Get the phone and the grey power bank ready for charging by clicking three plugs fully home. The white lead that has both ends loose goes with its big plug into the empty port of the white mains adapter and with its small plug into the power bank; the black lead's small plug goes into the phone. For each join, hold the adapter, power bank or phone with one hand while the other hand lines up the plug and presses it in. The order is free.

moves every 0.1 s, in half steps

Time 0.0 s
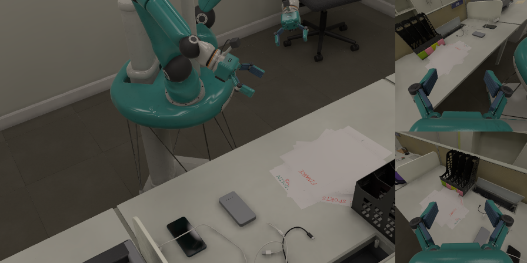C540 R529709550584543466464498407096e441658625 L573747672489538408405525521096e533673746

R500498500 L500498500
R491508495502502501500
R477526487503506502500
R462546477505510504500
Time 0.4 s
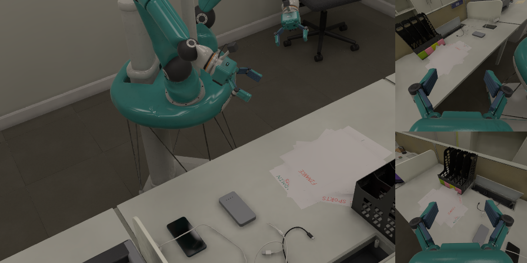C540 R525714548582545464461499408096e442658625 L573747672489538408405525521096e534673746

R450562470505514507500
R442570467507516508500
R440572466508516509500
R440572466508518509500
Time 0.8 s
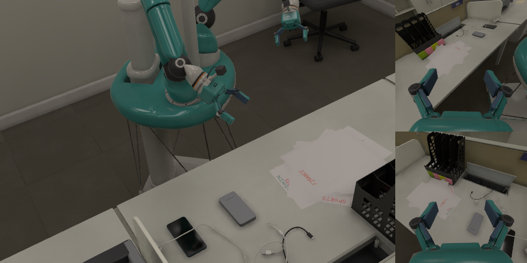C540 R513729541575551458450501413096e449657621 L573747672489538408405525521096e534673746

R440572466507518508500
R441572469507516508500
R440572466508516509500
R440572466508518509500
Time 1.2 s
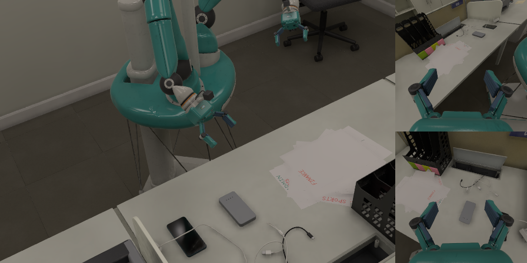C540 R500746533566558452440502420096e454658610 L573747672489538408405525521096e534673746

R440572466507518508500
R441572469507516508500
R442572467508516509500
R440572466508518509500
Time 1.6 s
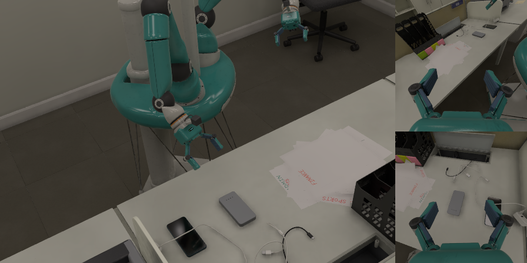C540 R487763525556564448430503429096e454663596 L573747672489538408405525521096e534673746

R440570466508518509500
R439570467507516508500
R439572467507516508500
R440572466508518509500
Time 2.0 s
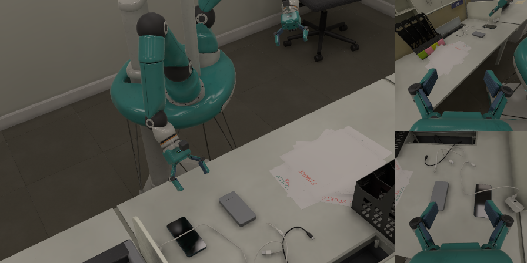C540 R473780518545571446422503438096e451672581 L573747672489538408405525521096e534673746

R442570467507518511500
R444564471505516509500
R450558473505514507500
R461546479505512504500
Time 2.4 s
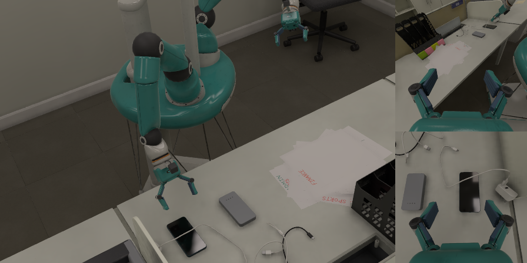C540 R462794511535575444415501447096e448682570 L573747672489538408405525521096e534673746

R472532483505508504500
R482516491502504504500
hold
hold
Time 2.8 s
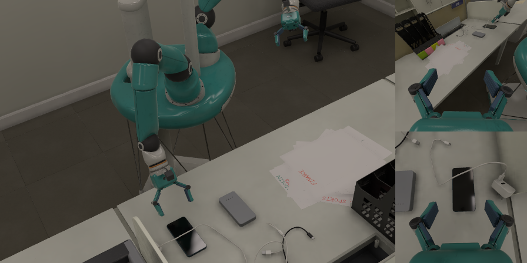C540 R459798510532577445414500450096e446686567 L573747672489538408405525521096e534673746

hold
hold
hold
R500496500
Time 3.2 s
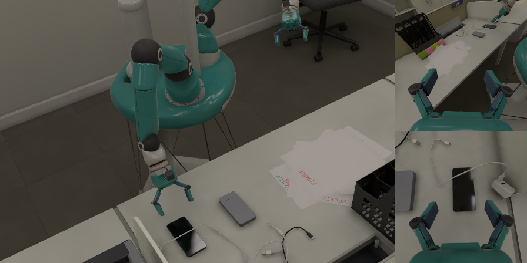C540 R459798510532577445414500450096e446686567 L573747672489538408405525521096e534673746

hold
hold
hold
hold
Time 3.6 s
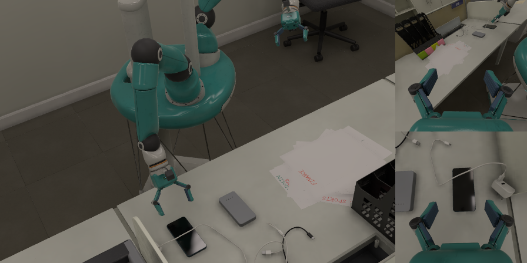C540 R459797510532577445414500450096e446686568 L573747672489538408405525521096e534673746

hold
hold
hold
hold
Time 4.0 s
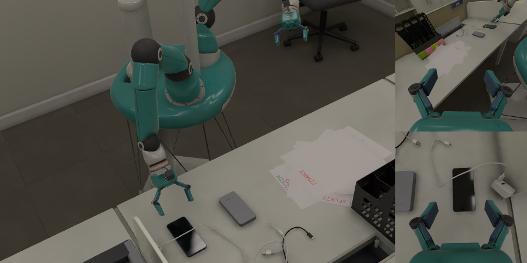C540 R459797510532577445414500450096e446686568 L573747672489538408405525521096e534673746

R503518487
R506538477
R507548472
R508546471
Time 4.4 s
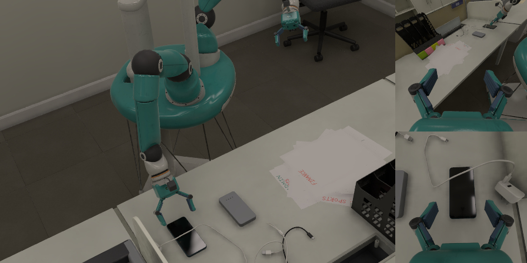C540 R460806504532577445414500449096e446692562 L573747672489538408405525521096e534673746

R509536476
R506526482
R507522485
R508518486
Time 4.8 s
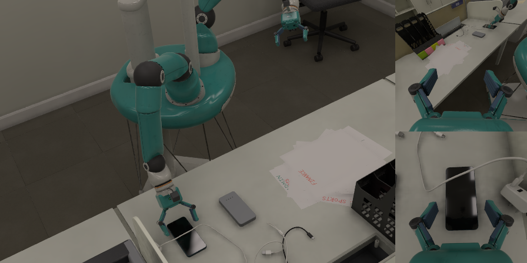C540 R462813500532577445414500450096e447700558 L573747672489538408405525521096e534673746

R506510492
hold
hold
R499496502500502500464
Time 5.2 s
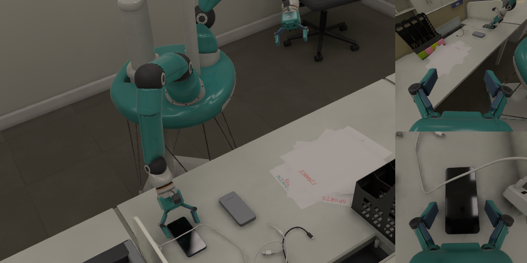C540 R463813500532577445414500450096e447701557 L573747672489538408405525521096e534673746

hold
hold
hold
hold
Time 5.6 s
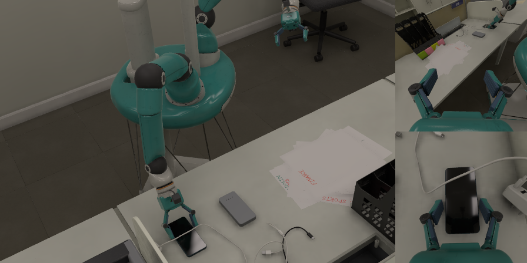C540 R463813500532577444413500450072e447701557 L573747672489538408405525521096e534673746

hold
hold
hold
hold
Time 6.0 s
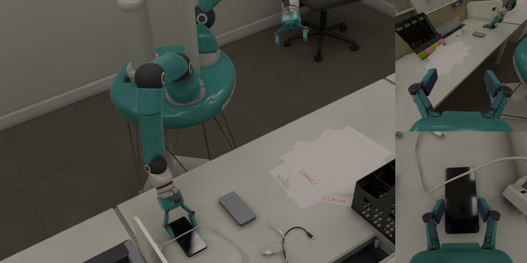C540 R463813500532577444413500450071e447701557 L573747672489538408405525521096e534673746

hold
R489488517
R478480534
R470476548
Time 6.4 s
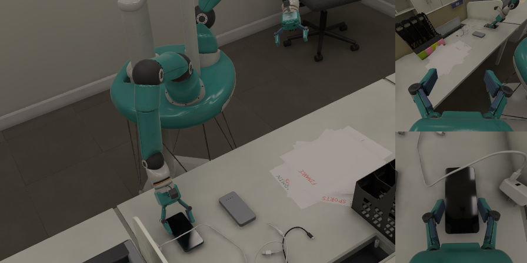C540 R460811505532577444413500450071e446698558 L573747672489538408405525521096e534673746

R467478561498498499500
R480478568498494499500
R501478570500488500500 L500500497
R534478567502476501500 L500510480504506501500
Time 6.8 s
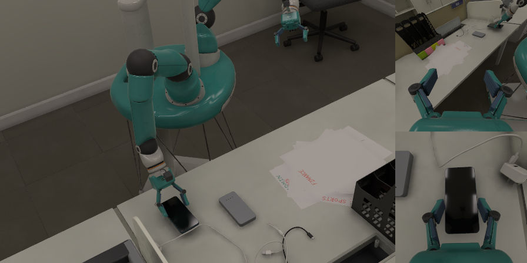C540 R457807520536576446417499444071e442692564 L573747671489538408405524522096e534673746

R561476561501468498500 L502520458509514502500
R575476557501466498500 L505532435513522500500
R577476558500464500500 L507540424516526500500
R577478558500464500500 L506544418517528501500
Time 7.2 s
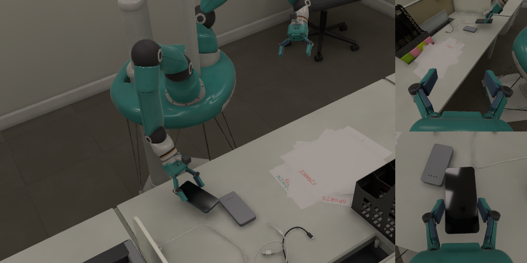C540 R473802533548577458434499425071e446686567 L574755656473547416411520540096e543679736

R577478558501464498500 L506544415517528501500
R577478558501464498500 L506544415517528501500
R577478558501464498500 L506544415516528502500
R575478559500464497500 L506544418516528502500
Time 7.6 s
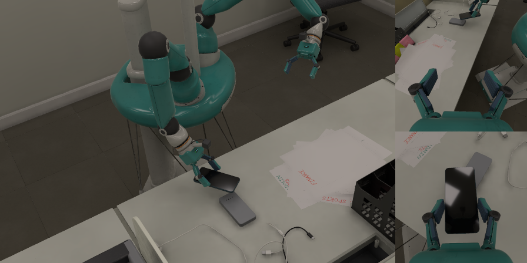C540 R490797546558577473457500410071e452682570 L576766637454557431422512562096e554691716

R574480558498464499500 L506544418517528501500
R574480558500464500500 L507540424516524500500
R574482558501466498500 L508534432513522500500
R574482558501466498500 L507524447510518500500
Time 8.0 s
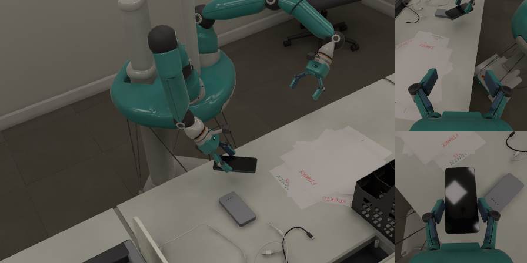C540 R507794559563577489483500402071e459678573 L578775621442563449436502577096e559710695

R574480558501464498500 L504518460507512501500
R574480558500464500500 L503510474503506500500
R572482557498466499500 L501506486501504498500
R571484559500466497500 L501500493
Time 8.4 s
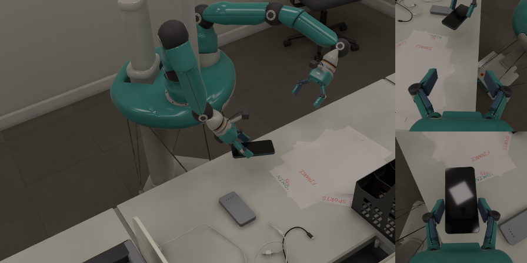C540 R523791572564577506510500400071e467676575 L578778616439565455440500580096e559722686

R571484559501464498500
R574484558501464498500 L500496500
R574484558501466498500
R572484557501466498500
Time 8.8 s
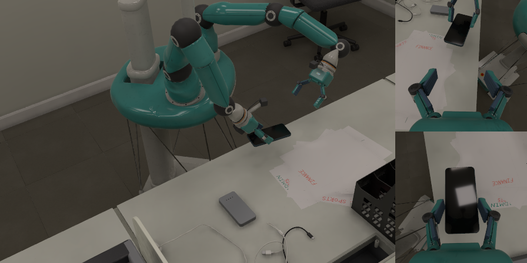C540 R538788584560577521533500406071e477676577 L578778616439565454440500580096e559722685

R569486555501466498500
R563486550501470498500
R554488545501474498500
R542490533500480500500
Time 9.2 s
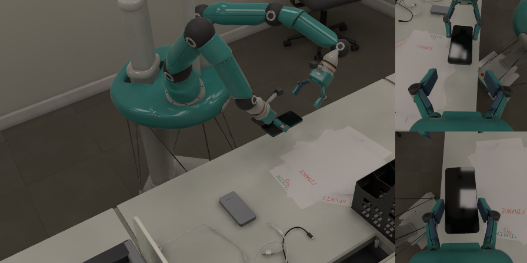C540 R553786597553577536556501417071e487678579 L578778616439565454440500580096e559722685

R528492522500486500500
R514494511
R503496502500498497500
hold
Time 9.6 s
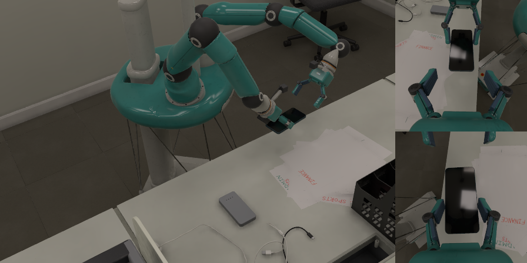C540 R556786599551577539560500420071e490678580 L578778616439565454440500580096e559722685

hold
hold
hold
hold
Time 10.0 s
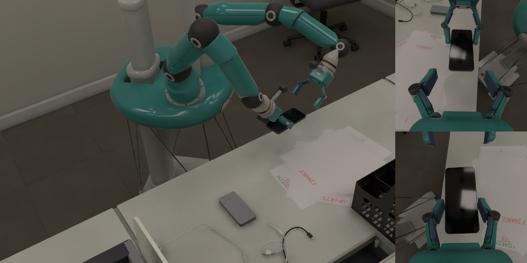C540 R556786599551577539560500420071e490678580 L578778616439565454440500580096e559722685

L497494500
hold
hold
hold
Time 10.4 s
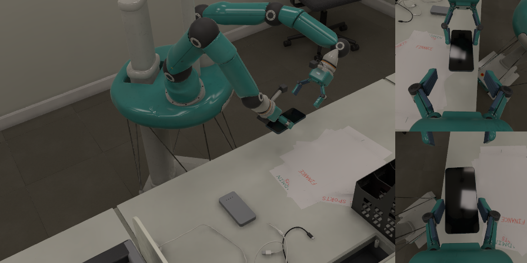C540 R556786599551577539560500420071e490678580 L578777616439565454440500580096e558722686

L499498502
hold
hold
hold
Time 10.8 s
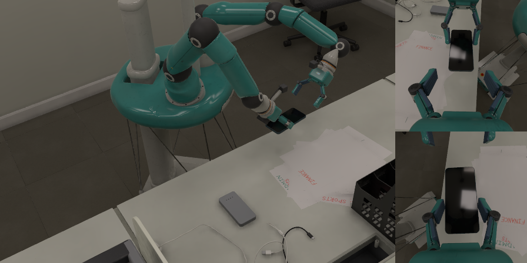C540 R556786599551577539560500420071e490678580 L578777616439565454440500580096e559722686

hold
L488510493
L477524484500498500500
L474526485
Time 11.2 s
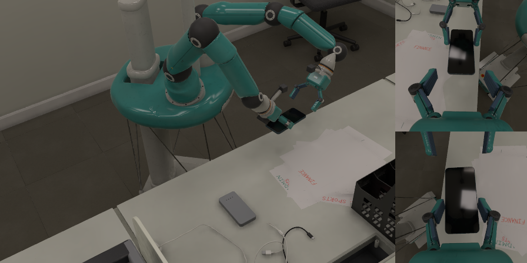C540 R556786599551577539560500420071e490678580 L575781614439565454439500580096e558721685

L478522485
L481518488
L483514489
L483512489
